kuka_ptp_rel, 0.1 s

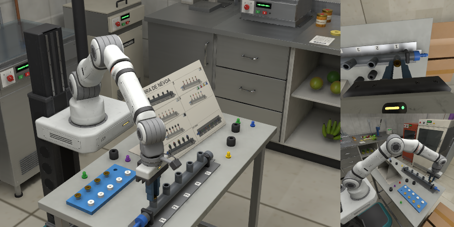R joints 32 47 70 0 63 -32, 626 -349 94, 0 0 -100, 1 -100 0, 20. Torso joints 495. Camera 1303 -1326 987, -47 75 -46, 85 53 -1

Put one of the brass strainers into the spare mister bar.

PTP_REL {A1 0.00, A2 -0.04, A3 0.05, A4 0.00, A5 -0.02, A6 0.00}
GRIP(30.4)
